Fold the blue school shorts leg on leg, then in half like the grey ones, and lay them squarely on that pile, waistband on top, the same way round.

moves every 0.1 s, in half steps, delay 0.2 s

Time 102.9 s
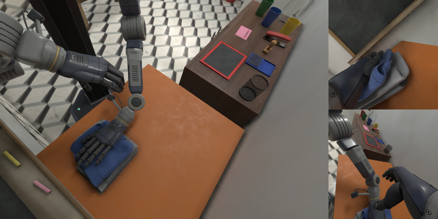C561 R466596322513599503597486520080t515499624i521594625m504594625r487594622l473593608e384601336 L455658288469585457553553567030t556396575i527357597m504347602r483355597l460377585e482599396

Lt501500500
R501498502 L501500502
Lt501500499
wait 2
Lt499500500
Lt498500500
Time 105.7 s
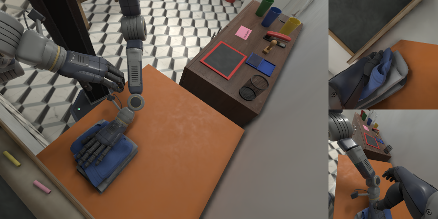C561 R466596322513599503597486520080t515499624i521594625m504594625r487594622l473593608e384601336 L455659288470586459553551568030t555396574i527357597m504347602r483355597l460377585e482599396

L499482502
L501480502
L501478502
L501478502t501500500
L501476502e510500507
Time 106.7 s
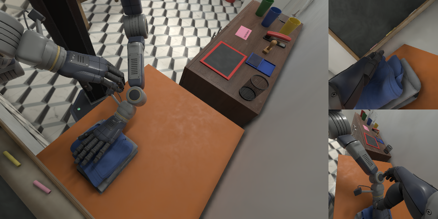C561 R466596322513599503597486520080t515499624i521594625m504594625r487594622l473593608e384601336 L456648289470586459553551568030t557397575i527357597m504347602r483355597l460377585e484600400

L528472519t500500499
L540474527502500501500t501500500
L549474532502498501500t501500500
L554474535504496499500
L557474539t499500500
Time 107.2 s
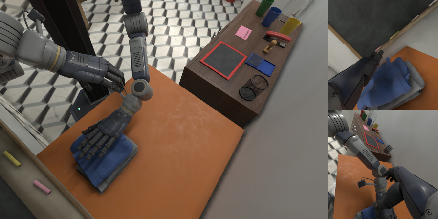C561 R466596322513599503597486520080t515499624i521594625m504594625r487594622l473593608e384601336 L464641293470587460553550568030t556396574i527357597m504347602r483355597l460377585e483601406

L558474543502496499500t498499500
L561476546502494499500t496499500
L564478549505494497500t495498500
L568480552505492497500t499500500
L569480555505490497500t502501500
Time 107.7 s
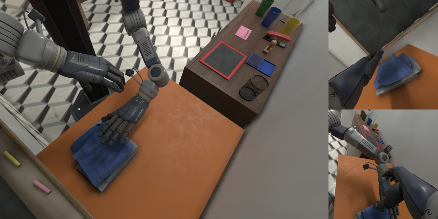C561 R466596322513599503597486520080t515499624i521594625m504594625r487594622l473593608e384601336 L480634305473588461550548572029t554395574i527357597m504347602r483355597l460377585e480602413

L566480556505488497500
L562480557506488495500
L556482555506488495500t501500500
L551482551507488498500
L548482548507488498500
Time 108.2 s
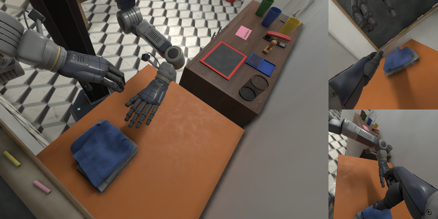C561 R466596322513599503597486520080t515499624i521594625m504594625r487594622l473593608e384601336 L498629320480590462544543579029t555396574i527357597m504347602r483355597l460377585e474603417

L543484545507488498500
L540484541507486498500
L536484538507486498500
L531486537505488497500
L527488534505488497500
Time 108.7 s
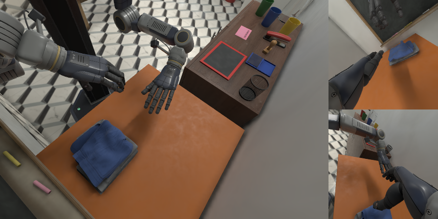C561 R466596322513599503597486520080t515499624i521594625m504594625r487594622l473593608e384601336 L512625333487593466533537587029t556396574i527357597m504347602r483355597l460377585e472603417

L524488530505488497500
L521490527505490497500
L518492522505492497500t501500500
L513492519504492499500
L512494516502494499500
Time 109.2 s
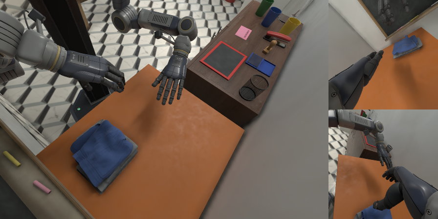C561 R466596322513599503597486520080t515499624i521594625m504594625r487594622l473593608e384601336 L518622341492594468525533591029t556396574i527357597m504347602r483355597l460377585e470603418

L507496511502496501500t497499500
Lt496499500
Lt497499500
Lt502501500
Lt502501500
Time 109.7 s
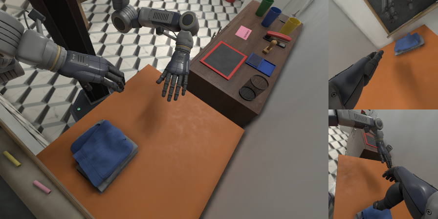C561 R466596322513599503597486520080t515499624i521594625m504594625r487594622l473593608e384601336 L521621343493595470521531593029t554395574i527357597m504347602r483355597l460377585e470603418

hold
hold
hold
hold
hold
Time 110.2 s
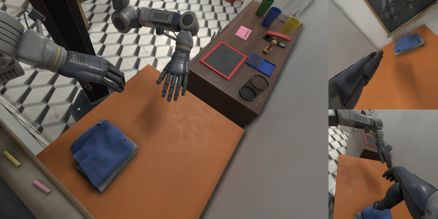C561 R466596322513599503597486520080t515499624i521594625m504594625r487594622l473593608e384601336 L521621343493595470522531593030t555396574i527357597m504347602r483355597l460377585e470603418

hold
hold
hold
hold
hold
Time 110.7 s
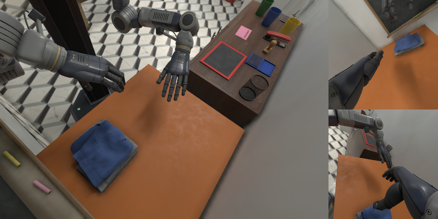C561 R466596322513599503597486520080t515499624i521594625m504594625r487594622l473593608e384601336 L521621343493595470522531593030t555396574i527357597m504347602r483355597l460377585e470603418

done
